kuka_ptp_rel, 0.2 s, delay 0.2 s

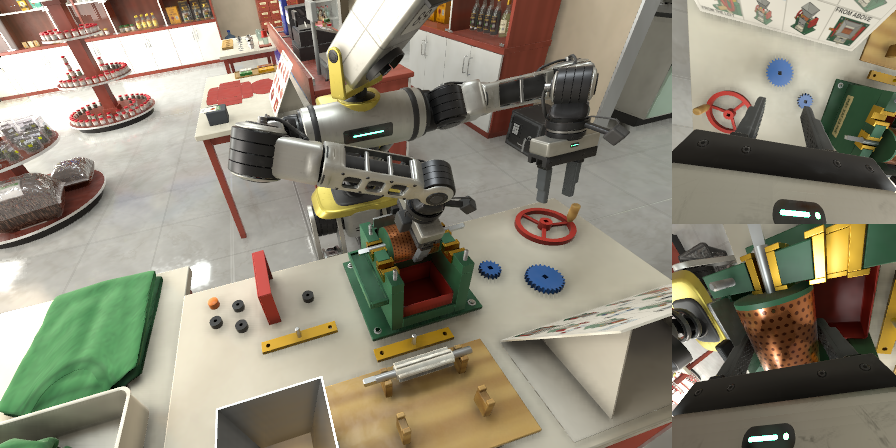R joints 112 6 -111 97 -46 75 -16, 301 31 158, -38 -2 -92, 92 4 -38, 84. L joints 129 83 -108 128 -82 96 48, 344 327 232, 20 1 -98, 4 -100 0, 50. Torso joints 380. Base. Camera 810 -192 661, -77 10 -63, 21 97 -11

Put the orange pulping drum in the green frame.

R: PTP_REL {A1 -0.30, A2 -0.02, A3 -0.23, A4 0.11, A5 -0.38, A6 -0.42, A7 0.03}
R: GRIP(98.7)
L: PTP_REL {A1 -0.05, A2 -0.04, A3 -0.04, A4 -0.06, A5 -0.03, A6 -0.05, A7 -0.03}
